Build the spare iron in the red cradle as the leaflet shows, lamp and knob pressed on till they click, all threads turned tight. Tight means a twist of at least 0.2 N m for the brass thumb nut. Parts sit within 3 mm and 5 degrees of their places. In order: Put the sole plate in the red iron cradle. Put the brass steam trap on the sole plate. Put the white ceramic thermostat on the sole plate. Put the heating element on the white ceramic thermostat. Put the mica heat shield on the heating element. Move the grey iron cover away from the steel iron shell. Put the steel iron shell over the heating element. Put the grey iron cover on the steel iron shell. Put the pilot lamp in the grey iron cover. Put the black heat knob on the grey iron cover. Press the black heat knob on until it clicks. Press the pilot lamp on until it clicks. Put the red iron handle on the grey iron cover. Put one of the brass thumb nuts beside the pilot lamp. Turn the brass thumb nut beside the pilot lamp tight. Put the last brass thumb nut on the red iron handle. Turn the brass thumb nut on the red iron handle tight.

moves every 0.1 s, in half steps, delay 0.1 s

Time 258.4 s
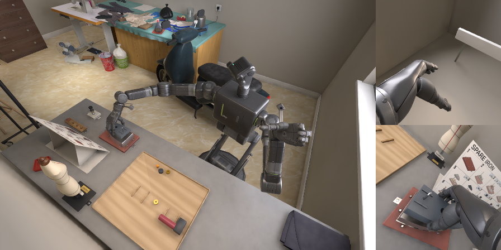C548 R388743458501600499448499415079t516500625i520596627m504593626r488593622l472592608e463705520 L574607344419456461441559556096t515512623i521394624m504394625r487393622l472396602e610717350

R502506499501496502500
R502510501t500537497i500484501
R502508501
R502508501
R502508499
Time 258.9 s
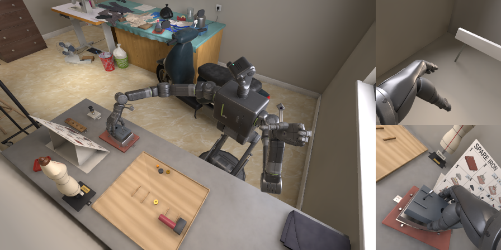C548 R387746458500600499450499414079t515500625i521596627m504593626r488593622l472592608e463705520 L575607344419456461441559556096t515512623i521394624m504394625r487393622l472396602e609717350

R502510499
R502510499
R504510501
R504508501
R502508499
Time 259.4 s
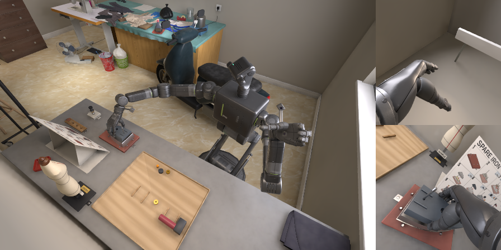C548 R388749458500600499450499414079t515500625i521596627m504593626r488593622l472592608e464707520 L574607344419456461441559556096t515512623i521394624m504394625r487393622l472396602e609717350

R502508499
R502508499
R502508501
R502508499
R502508499
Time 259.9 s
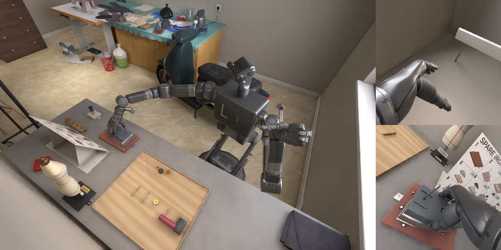C548 R388752458500600499450499414079t515500625i521596627m504593626r488593622l472592608e464708520 L575607344419456461441559556096t515512623i521394624m504394625r487393622l472396602e609717350

R502506499
hold
R502496499
hold
hold
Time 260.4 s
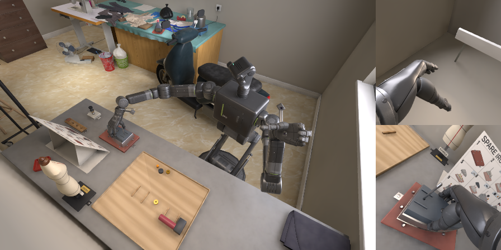C548 R387753458500600499449499414079t515500625i520596627m504593626r488593622l472592608e464708519 L575607344419456461441559556096t515512623i521394624m504394625r487393622l472396602e609717350

hold
hold
R504496501
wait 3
R504496499
hold
hold
Rt501533498i500488502m501490499
R504498501t500515501i500494501m500495500l500501500
Rt500499500i500501500m500501500
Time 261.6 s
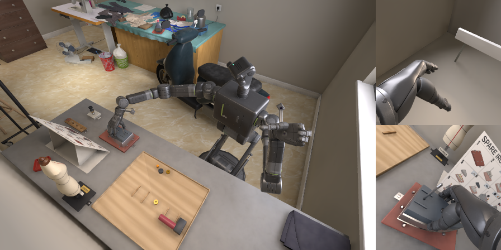C548 R388753458500600499450499414079t515500625i520596627m504593626r488593622l472592608e464708520 L575607344419456461441559556096t515512623i521394624m504394625r487393622l472396602e609717350

Rt500499500r500501500
Rt500499500i500502499m500502500r500502500l500502499
Rt500499500i500503499m500502500r500504500l500502499
Rt500497500i500505498m500504500r500505500l500504498
Rt500492499i500512495m500510500r500511500l500508496
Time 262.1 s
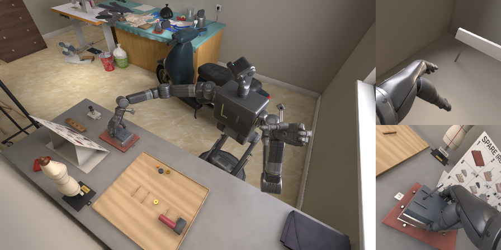C548 R388753458500600499450499414084t515497625i520597627m504595626r488595622l472594607e464709520 L575607344419456461441559556096t515512623i521394624m504394625r487393622l472396602e609717350

Ri501516493r500509500l500509496
Ri501513494m500506499l500506497
R502496499i501506497m500502499
Ri500501500l500501499
Ri500499501
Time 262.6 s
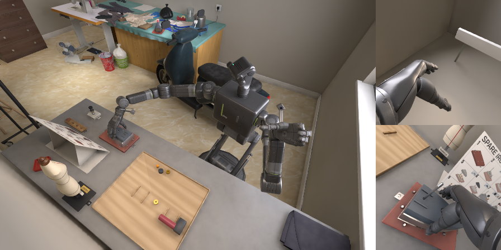C548 R388754458500600499450499414096t515489623i521608623m504605625r488605622l472603603e464709520 L575607344419456461441559556096t515512623i521394624m504394625r487393622l472396602e609717350

R502494499i500498501l500501500
Rl500499501
R502484499
R504470499l499500500
R504460501l500501499
